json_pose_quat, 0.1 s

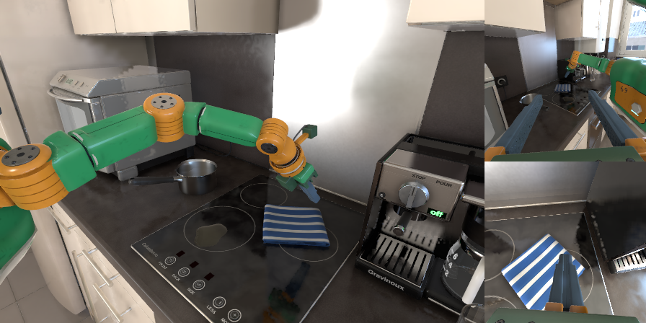R 260 -657 113, 32 -52 -79, -85 -53 0, 0. L 346 107 305, -11 -99 -7, -99 10 6, 80. Camera -279 -457 457, 91 -5 -41, -6 -100 0
{"right": {"position": [0.260, -0.657, 0.113], "rotation": [0.159, 0.826, -0.461, 0.285], "gripper": 0.000}, "left": {"position": [0.346, 0.107, 0.305], "rotation": [0.521, 0.505, -0.529, 0.440], "gripper": 0.080}}

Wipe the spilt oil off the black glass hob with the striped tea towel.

{"right": {"position": [0.266, -0.667, 0.080], "rotation": [0.161, 0.825, -0.460, 0.287]}, "left": {"position": [0.345, 0.107, 0.305], "rotation": [0.521, 0.504, -0.529, 0.441]}}
